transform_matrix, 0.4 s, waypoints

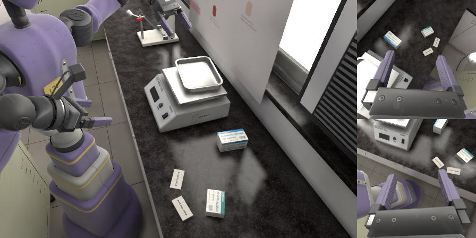R 305 -81 410, 19 78 -59, 96 -28 -7, 68. L 343 274 470, 74 -29 -61, -31 -95 8, 68. Camera 664 -377 819, -31 63 -71, 90 44 0
right matrix: 0.220 0.958 0.187 0.305 0.554 -0.280 0.784 -0.081 0.803 -0.069 -0.592 0.410; gripper: 0.068
left matrix: 0.603 -0.306 0.737 0.343 -0.128 -0.949 -0.290 0.274 0.788 0.080 -0.611 0.470; gripper: 0.068

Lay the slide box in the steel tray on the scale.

right matrix: 0.219 0.958 0.186 0.305 0.553 -0.279 0.785 -0.081 0.804 -0.069 -0.591 0.410
left matrix: 0.639 -0.600 0.481 0.439 -0.255 -0.755 -0.604 0.210 0.725 0.264 -0.636 0.415
